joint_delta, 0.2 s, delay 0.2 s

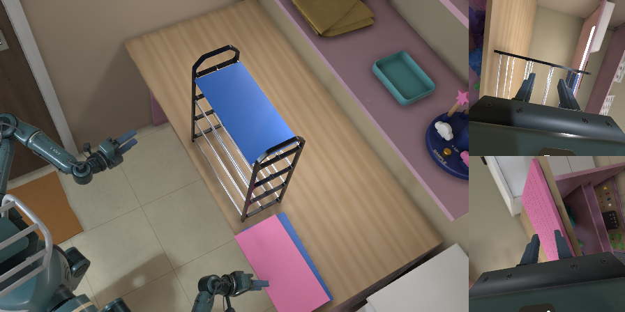R joints 82 74 -87 102 29 -65 -10, 574 -505 66, 71 -50 -50, -40 30 -87, 30. L joints 111 42 -99 122 18 -79 3, 565 134 259, 100 2 -6, 6 0 100, 45. Torso joints 187. Base. Camera 102 -654 1728, 40 30 -87, 71 -70 8

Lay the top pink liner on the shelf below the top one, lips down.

R373516459543117568757500 B500500500
